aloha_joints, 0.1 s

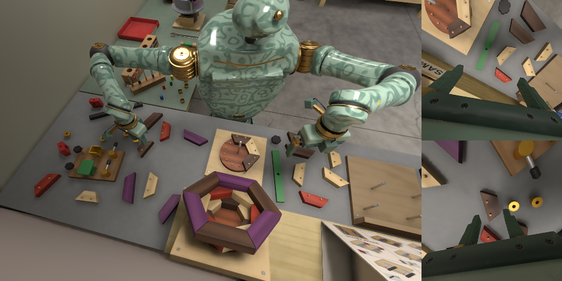R joints 95 105 -78 132 130 -111 -83, 325 -446 81, -1 0 -100, -56 -83 1, 45. L joints 125 33 -86 97 156 -128 116, 498 137 236, 0 0 -100, -4 100 0, 110. Torso joints 212. Base. Camera 759 -179 790, -50 3 -87, 7 100 -1
[2.190, 0.570, -1.507, 1.699, 2.723, -2.232, 2.017, 1.00, 1.653, 1.831, -1.356, 2.300, 2.270, -1.941, -1.443, 0.41, 0.212, 0.000, 0.000, 0.000]

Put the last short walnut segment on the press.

[2.191, 0.569, -1.507, 1.700, 2.723, -2.232, 2.018, 1.00, 1.650, 1.830, -1.363, 2.301, 2.256, -1.931, -1.446, 0.41, 0.212, 0.000, 0.000, 0.000]
